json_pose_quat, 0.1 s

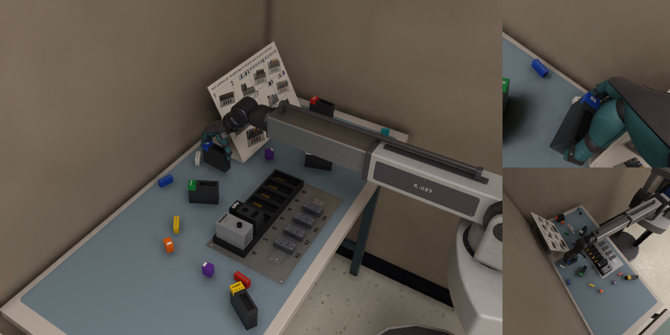R 876 -301 109, 0 0 -100, 91 -40 1, 93, tips 14 -8 122, 22 102 119, 4 97 123, -12 95 120, -28 94 102. Base. Camera 459 930 1142, 18 -74 -65, -97 -24 1
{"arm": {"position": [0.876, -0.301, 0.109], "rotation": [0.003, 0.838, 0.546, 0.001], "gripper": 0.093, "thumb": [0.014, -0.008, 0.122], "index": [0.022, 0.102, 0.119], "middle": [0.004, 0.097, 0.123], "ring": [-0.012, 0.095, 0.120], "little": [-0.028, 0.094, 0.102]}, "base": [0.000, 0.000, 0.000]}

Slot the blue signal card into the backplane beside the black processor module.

{"arm": {"position": [0.873, -0.297, 0.109], "rotation": [-0.001, 0.838, 0.546, 0.002], "gripper": 0.078, "thumb": [0.017, 0.038, 0.120], "index": [0.020, 0.080, 0.123], "middle": [0.004, 0.083, 0.123]}}
